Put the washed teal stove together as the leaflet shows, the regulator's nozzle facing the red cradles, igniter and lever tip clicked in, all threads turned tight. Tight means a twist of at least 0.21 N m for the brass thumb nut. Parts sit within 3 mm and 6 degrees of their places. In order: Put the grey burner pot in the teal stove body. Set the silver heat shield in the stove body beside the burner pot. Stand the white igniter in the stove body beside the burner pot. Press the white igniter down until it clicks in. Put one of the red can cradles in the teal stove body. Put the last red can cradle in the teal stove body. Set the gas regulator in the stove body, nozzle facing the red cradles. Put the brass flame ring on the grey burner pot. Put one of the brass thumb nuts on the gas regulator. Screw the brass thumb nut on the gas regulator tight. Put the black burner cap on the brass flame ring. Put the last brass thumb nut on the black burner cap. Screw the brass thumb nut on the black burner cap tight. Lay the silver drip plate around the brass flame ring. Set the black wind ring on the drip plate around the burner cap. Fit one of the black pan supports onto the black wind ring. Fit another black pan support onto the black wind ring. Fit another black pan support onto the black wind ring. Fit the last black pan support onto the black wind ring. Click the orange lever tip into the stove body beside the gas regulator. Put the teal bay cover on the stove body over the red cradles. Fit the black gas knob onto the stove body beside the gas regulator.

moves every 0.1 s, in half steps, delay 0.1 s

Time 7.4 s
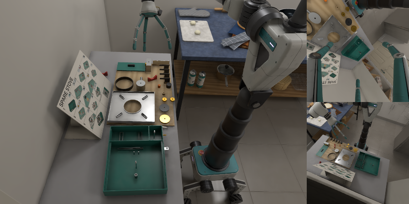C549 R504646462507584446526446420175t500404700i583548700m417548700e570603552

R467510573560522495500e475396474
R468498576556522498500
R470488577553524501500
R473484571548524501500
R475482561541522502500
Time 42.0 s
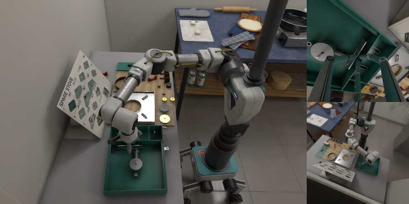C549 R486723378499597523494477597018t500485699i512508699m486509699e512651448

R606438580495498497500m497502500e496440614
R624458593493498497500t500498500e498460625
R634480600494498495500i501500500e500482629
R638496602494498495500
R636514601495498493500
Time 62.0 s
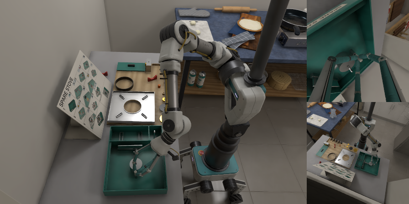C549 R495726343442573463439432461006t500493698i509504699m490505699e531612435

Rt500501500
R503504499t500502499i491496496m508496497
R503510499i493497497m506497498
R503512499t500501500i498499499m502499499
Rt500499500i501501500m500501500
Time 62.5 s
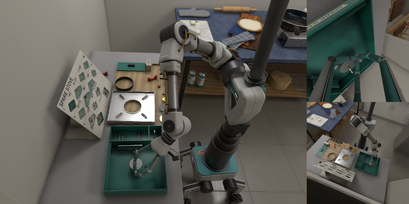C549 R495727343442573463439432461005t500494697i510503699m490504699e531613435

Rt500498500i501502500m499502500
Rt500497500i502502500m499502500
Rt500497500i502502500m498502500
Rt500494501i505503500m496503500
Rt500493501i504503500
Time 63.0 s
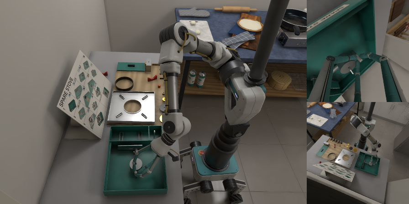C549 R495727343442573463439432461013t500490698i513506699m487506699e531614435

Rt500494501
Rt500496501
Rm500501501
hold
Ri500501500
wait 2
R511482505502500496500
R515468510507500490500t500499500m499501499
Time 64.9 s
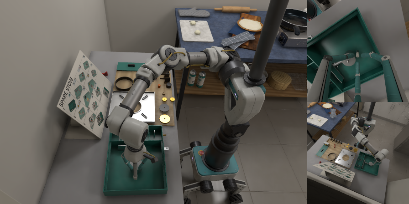C549 R493719342500600500416500446026t500481699i517509699m483509700e523637426

hold
hold
hold
hold
R500514500
R500530500499500502500
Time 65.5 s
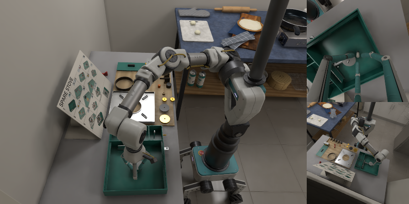C549 R493719342500600500416500446026t500481699i517509699m483509700e523637426

R502540501
R502536501
R502522501
hold
hold
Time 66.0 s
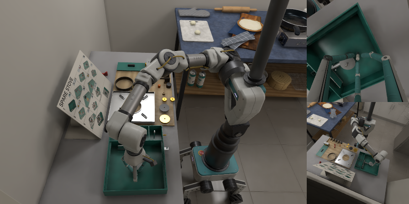C549 R493726342500600500416500446026t500481699i517509699m483509700e522640426

Rt500502500i498499500m503499500
Rt500504500i496498500m505498500
Rt500504500m505498500
Rt500504500i496498500m504497500
Rt500504500i496498500m504497500
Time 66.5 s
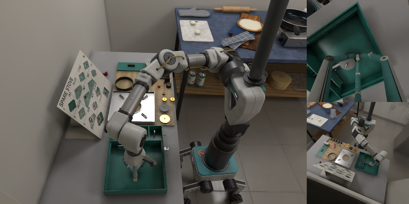C549 R493726342500600500416499446015t500486699i513507699m488507700e522640426

Rt500504500i496498500m504497500
Rt500504500i496498500m505498500
Rt500501500i499500500m501500500
Rt500506498i492496497m509495496
Rt500512495i485491493m516490492
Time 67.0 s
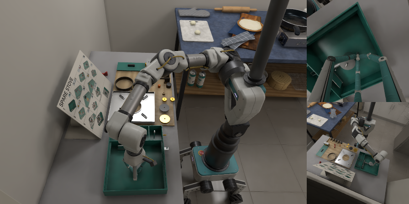C549 R493726342500600500416499446009t500489700i510506700m491505700e522640426

Rt500516493i479488490m521488489
Rt500515494m520488491
Rt500514495i480488491
hold
hold
hold
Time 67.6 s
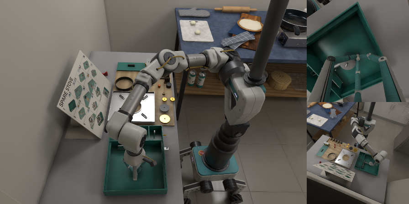C549 R493726342500600500416499446006t500491698i509505699m492504699e522640426

R503500499
R503506499
R503512499
R502516501
R502520501
hold
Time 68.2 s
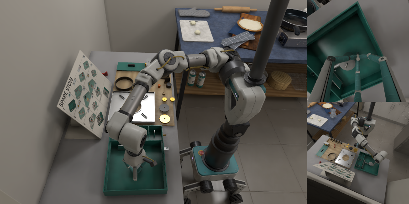C549 R493726342499600499416499446006t500491698i509505699m492504699e522641426

Ri481488491m520489491
R501506498
R501496498
hold
R503496499
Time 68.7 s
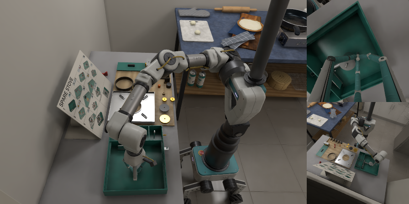C549 R493726342500600500416499446006t500490698i509505698m493504699e522641426

hold
hold
Rt500511496i485491494m515492494
Rt500504499i495497498m505497498
Rt500499500i501500500m499500500
Rt500499500i501501500m499501500
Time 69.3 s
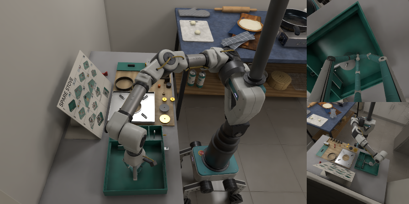C549 R493726342499600500416499446010t500488699i511506699m491505699e522640427

Rt500498500i501501500m499501500
Rt500498500i502501500m499501500
Rt500495500i504502500m495503500
R503498499m495503500
Rt500497500i503502500m496503500
hold
Rm499501500
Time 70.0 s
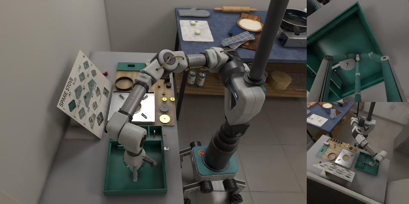C549 R493726342500600500416499446023t500482699i516509699m484509699e522640426

Rt500499500
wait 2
R503480499
R503460499
R503438499
R502428501
R502432501
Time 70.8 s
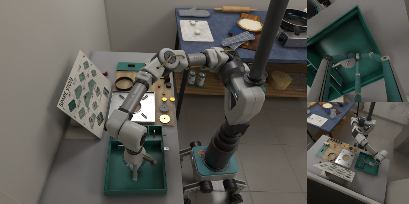C549 R493720342499600500416499446023t500482699i516509699m484509699e523637427

R502442501
R503464499
R503480499t500500501
hold
hold
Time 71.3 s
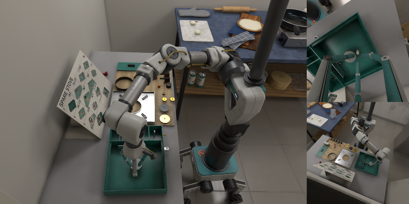C549 R493712342499600500416499446023t500482699i516509699m484509699e524634427

hold
hold
B499491500
B498476500
B497459500
B496449500
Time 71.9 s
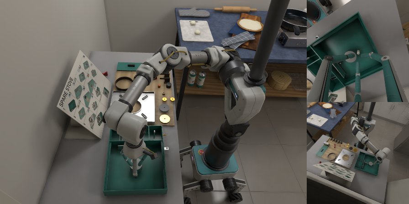C549 R493712345499600501416500446023t500482700i516509699m484509699e523633436

B495446500
B496452500
B497465500
B498483500
hold
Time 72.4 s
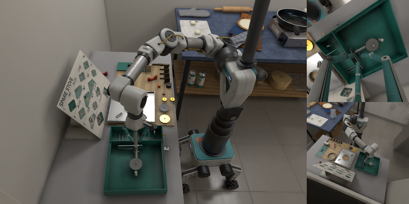C549 R492711374500600499416499446023t500482700i516509699m484509699e524634457

hold
hold
hold
hold
hold
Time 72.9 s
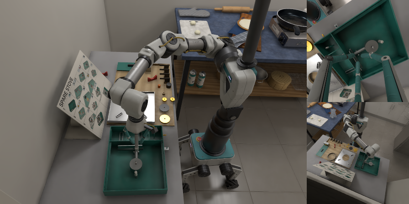C549 R493712370499600500416500446023t500482700i516509699m484509699e524634454

hold
hold
hold
R506482520500502500500t500499500i501500501m499500500 B500500500
R510466549500506500500t500495500i505503501m495502500
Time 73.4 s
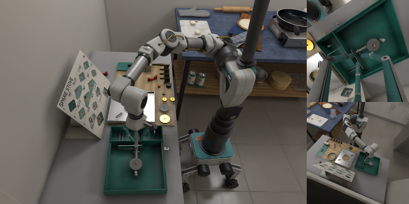C549 R493711372500600500416499446023t500482700i516509699m484509699e524634457

R513456593500512500500
R518460629500516500500i503502500m497502500
R521470650500520500500e480450652
R524480658500520500500e488456659
R527486661501522498500e499462659
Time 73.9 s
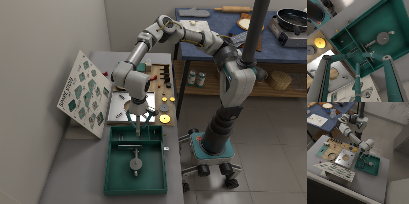C549 R495705389499600499412499453034t500477700i520512700m480512700e520625476

R527492661501522498500e507472656
R526496663502522496500e514482655
R527498661502522496500e524486653
R526500659501520498500
R526502659503520499500
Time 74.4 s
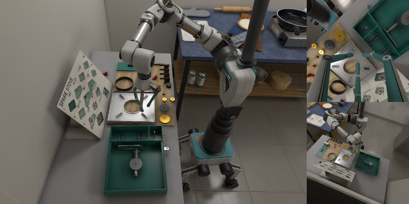C549 R500704426499600499405499468034t500477700i520512700m480512700e524618515

R526506659503520499500e546510649
R525508661503522499500e556514647
R527510661501522498500e565524647
R528512660501522498500e572530641
R526514659501520498500e578542637
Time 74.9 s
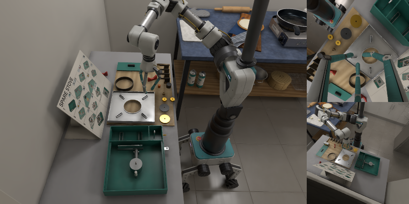C549 R505705458499600499402499483034t500477700i520512700m480512700e535620546

R525518656503520499500e584550631
R523522655503520499500e591558626
R526526654503520499500e597566617
R524532645503520499500e597570607
R522536630503518499500e587580591
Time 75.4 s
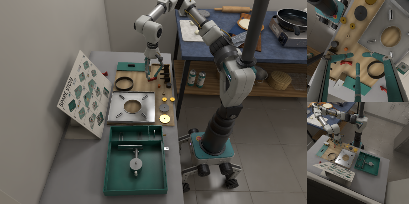C549 R509709487499600499400499495034t500477700i520512700m480512700e550629567

R518540602503514499500e567578568
R513540570501510498500
R508530539
hold
hold
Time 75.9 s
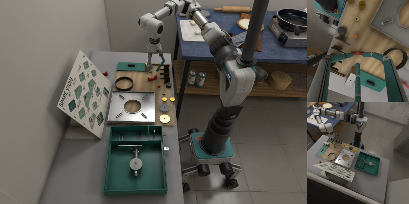C549 R512717508500600499400500505034t500477700i520512700m480512700e564643581

hold
hold
R503516499502500501500
R503534499
R504552497
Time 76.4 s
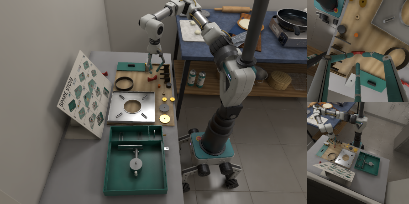C549 R512719509500600500400500505034t500477700i520512700m480512700e564643581

R501558498
R503562499
R501562498
R504556497e494532504
R502546496
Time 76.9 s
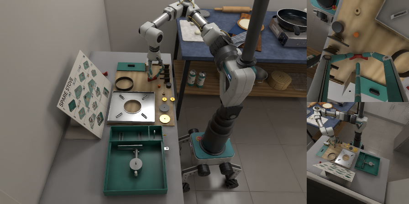C549 R512733509500600500400500505034t500477700i520512700m480512700e562647581

R504528497
R503514499
hold
Rt500504500i497498500m502499500
Rt500506500i495497500m504498500
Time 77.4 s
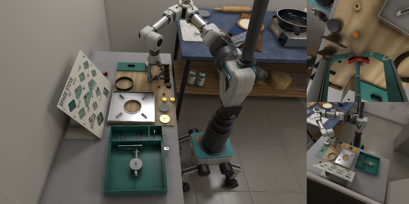C549 R512737509500600500400500505034t500477700i520512700m480512700e561650581

Rt500506500i495497500m504498500
Rt500506500i495497500m504498500
Rt500506500i495497500m504497500
Rt500506500i495497500m504497500
Rt500506500i495497500m504497500
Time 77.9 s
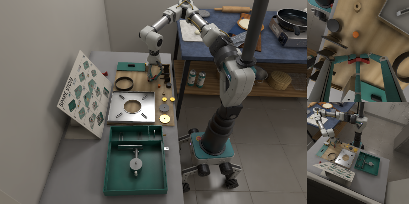C549 R512737509500600500400500505016t500487700i512507700m486508700e561650581

Rt500501500i495497500m500500499
Rt500499499i494497499m500500499
Ri494497499
Rt500502499i498499499
Rt500507498i493497497m508496498
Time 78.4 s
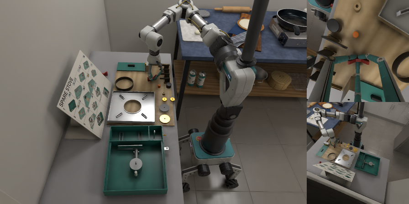C549 R512737509500600500400500505012t500488699i506503700m484509700e561650581

Rt500512496i487493494m515492495
Rt500513495i483491492m519490493
R501496498
R501492498i484493493m518489493
R501486498
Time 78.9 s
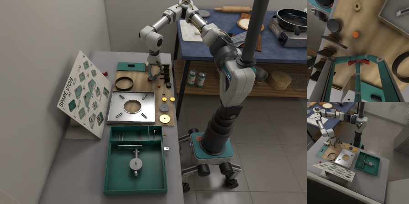C549 R512736509500600500400500505005t500494698i505501698m486508699e561650581

R501476498
R504468497i484494493
R504462497
R504462497
R501472498
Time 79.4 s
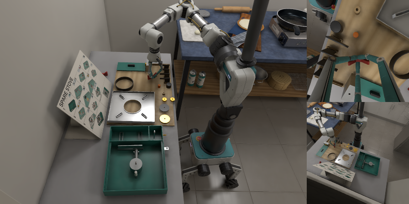C549 R512732508500600500400500505005t500494698i505501698m486508699e562649581

R501482498
hold
hold
hold
R495480478500510500500
R485462453501522498500
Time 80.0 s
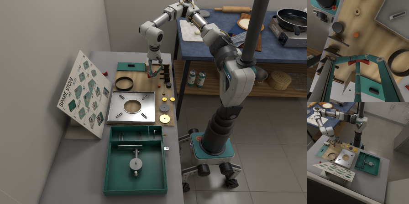C549 R512729508500600500400500505005t500494698i505501698m486508699e562648581

R470450415503542499500t500511496i484495494m517488493e426446442
R459450383503556499500e403432416
R451456361503568499500
R449462351501572498500i484492493m518491493
R447468346501576498500
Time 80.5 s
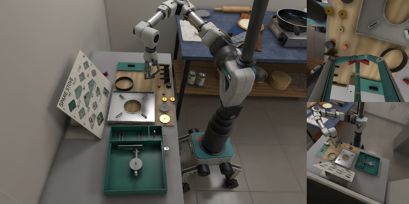C549 R506721493501600502405501532005t500494698i504502699m485507700e547638569

R446474343500578500500e408454367
R446478343502578501500m518490493
R446480343502578501500
R447484346502578501500
R446486345502578501500e444486353
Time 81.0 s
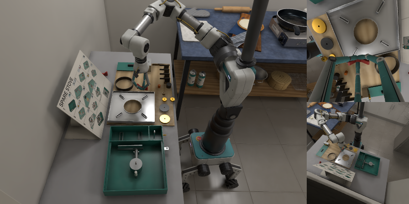C549 R495716462503600502435500576005t500494698i504501699m485508699e528628540

R447488346502576501500e454490351
R447490346502576501500e463494342
R447494346502576501500e470506341
R446498345504576502500m517489493
R446502345504576502500
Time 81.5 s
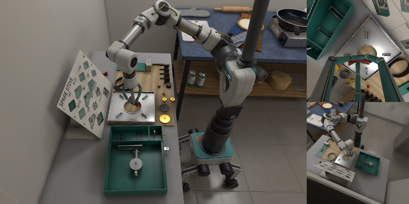C549 R482714428506600502488498599005t500494698i504501699m485508699e517627502

R449506347504576502500
R452512355504572502500m518490493
R455518367504566502500
R465526397504552502500
R476530424502536501500
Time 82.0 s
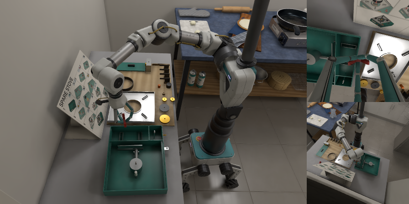C549 R473716402507600503534495594005t500494698i504501699m485508699e517635474

R489524459501520503500
hold
hold
hold
hold
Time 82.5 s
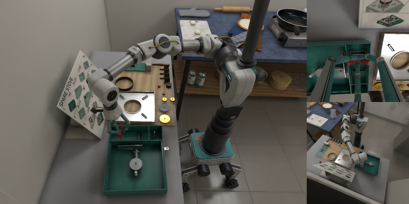C549 R469721392507600503549494587005t500494698i504501699m485508699e519643462

hold
hold
R502498501
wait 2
R502516501500502500500
R500536500
R500556500
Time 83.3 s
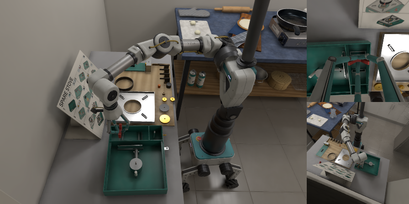C549 R469722392507600502549495587005t500494698i504501699m485508699e518643462

R500562500
R502556501
R504544502
R502528501
R501516498
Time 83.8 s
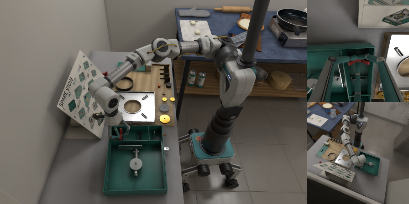C549 R469733392507600502550494587005t500494698i504501699m485508699e517648462

R503508499
R505504498
R504504500
hold
hold
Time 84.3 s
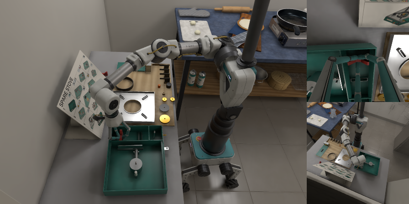C549 R469734392507600502550495587005t500494698i504501698m485508699e517650462

R501500498
R502500496
R503500495
hold
hold
hold
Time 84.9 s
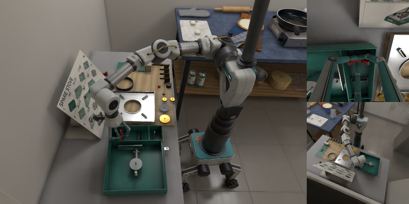C549 R469734392507600502550494587005t500494698i504501698m485508700e517650462

R503500495t500508497i488494495m513492495
Rt500503499i496498498m505497498
R503496493t500499500i501500500m499500500
R503494493t500498500i501500500m499500500
R505492494t500498500i501500500m499500500
R504490495t500498500i501501500m498500500
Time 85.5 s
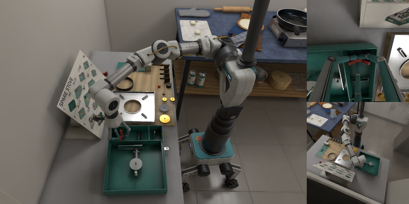C549 R469734391507600502550494587010t500492698i506502699m483510700e517650461

Rt500493500i506504500m495502500
Rt500492501i509506501
R503496499t500492502i508505501m499501500
Rt500492502i504503500m502499499
Rt500491502m503498500
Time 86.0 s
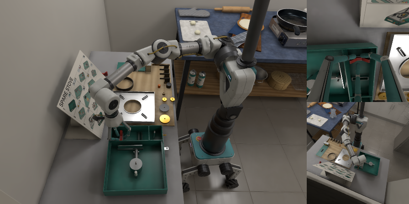C549 R469733391507600502550495587024t500486698i516508699m480511700e517650461

Rt500491502m504498500
R502482496t500491502
R503454495t500491502i501501501
R511424510502502501500
R523404540502504501500
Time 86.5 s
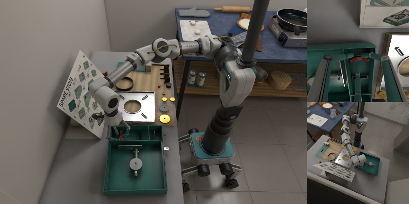C549 R469730391507600502550495587028t500477700i516509700m484509700e518648461

R533406580502508501500t500498499i504503500m496502500
R539422617502512501500t500500499
R541442642500514500500t500501499m497502500
R539456654500516500500t500502500
R531464661500518500500
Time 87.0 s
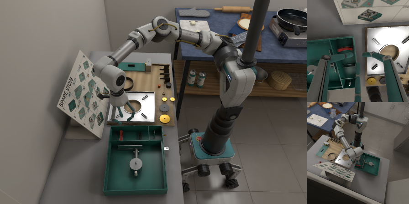C549 R475714410505600502555495583034t500476700i520512700m480512700e516632481

R521470663502520501500
R510474664502520501500
R499478664502520501500
R487482665502520501500
R476486661502520501500
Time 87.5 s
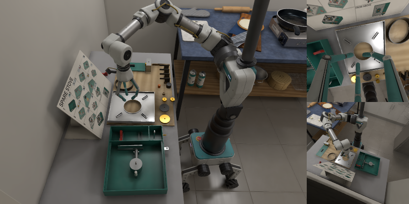C549 R477709443504600501566496575034t500477700i521512700m480512700e520623514

R464490658502520501500e537508609
R454492651501520503500e533510589
R444496648501520503500e530514576
R435500644501520503500
R424504641501520503500
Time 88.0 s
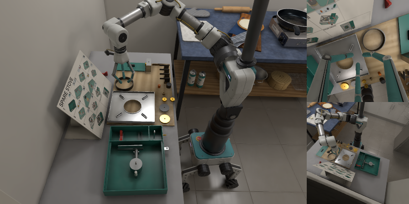C549 R468707474503600500576497565034t500477700i521512700m480512700e528624537

R413510636501520503500e499552539
R402516630501520503500
R394524624501520503500
R387532615503520504500
R385540605503518504500
